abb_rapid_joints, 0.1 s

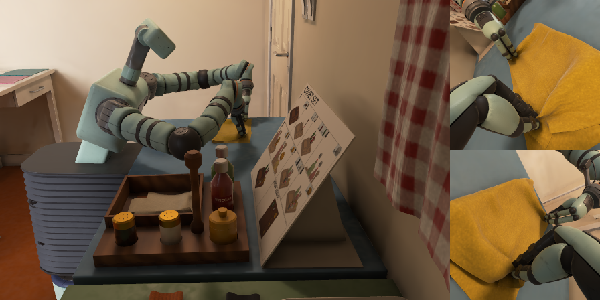R joints 90 65 -44 113 116 -79 -4, 570 -93 21, 26 0 -97, 4 100 1, 0, tips 12 33 105, 18 40 105, 3 37 105. L joints 97 60 -50 96 132 -86 -6, 592 88 22, 0 -2 -100, -6 100 -2, 0, tips 13 -31 105, 17 -39 105, 7 -40 106. Torso joints 47. Base. Camera 503 -1421 482, 0 93 -37, 100 -1 -2
T_ROB_R: MoveAbsJ [90.2,65.5,-43.7,112.8,115.6,-78.8,-3.9], vmax, fine, tool0;
T_ROB_R: g_MoveTo 0.0;
T_ROB_R: Set_thumb [12.1,33.2,105.2];
T_ROB_R: Set_index [18.3,40.4,104.9];
T_ROB_R: Set_middle [3.2,36.8,105.0];
T_ROB_L: MoveAbsJ [96.9,60.2,-50.0,95.5,132.2,-86.1,-6.1], vmax, fine, tool0;
T_ROB_L: g_MoveTo 0.0;
T_ROB_L: Set_thumb [13.5,-31.1,105.1];
T_ROB_L: Set_index [17.3,-39.5,104.6];
T_ROB_L: Set_middle [6.5,-39.8,106.1];
Set_torso [47.0];
Set_base [0.0,0.0,0.0];

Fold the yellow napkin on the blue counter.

T_ROB_R: MoveAbsJ [90.0,65.8,-43.5,112.8,115.8,-78.8,-4.2], vmax, fine, tool0;
T_ROB_R: Set_thumb [13.3,43.8,101.4];
T_ROB_R: Set_index [17.1,36.0,103.0];
T_ROB_R: Set_middle [3.7,37.3,104.5];
T_ROB_L: MoveAbsJ [96.7,60.3,-49.9,95.3,132.4,-86.2,-6.5], vmax, fine, tool0;
T_ROB_L: Set_thumb [15.0,-50.2,97.3];
T_ROB_L: Set_index [16.2,-30.1,100.0];
T_ROB_L: Set_middle [3.7,-33.5,102.1];
Set_base [0.1,0.2,0.0];
